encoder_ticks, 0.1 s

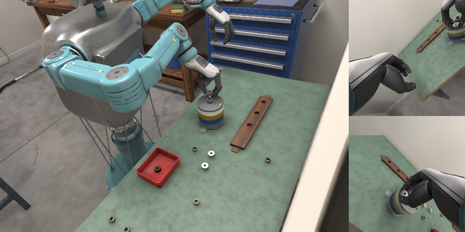R joints 105 21 -89 114 58 -97 99, 500 -43 105, 0 0 -100, 99 -15 0, 14, tips 15 32 124, 24 61 125, 7 62 125. L joints 119 66 -91 129 78 -74 52, 470 230 169, 0 0 -100, -97 25 0, 30, tips 15 -24 125, 23 -70 126, 6 -69 125. Torso joints 235. Base. Camera 722 -700 606, -38 66 -65, 91 39 -14
3248,2288,1031,3342,2711,947,3173,14,15,32,124,24,61,125,7,62,125,3405,2804,1018,3519,2932,1206,2637,30,15,-24,125,23,-70,126,6,-69,125,235,0,0,2048

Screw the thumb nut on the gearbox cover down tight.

3291,2234,993,3295,2769,888,3317,0,15,33,124,24,60,125,7,61,125,3408,2802,1020,3519,2935,1204,2638,30,15,-24,125,23,-70,125,6,-70,125,234,0,0,2048
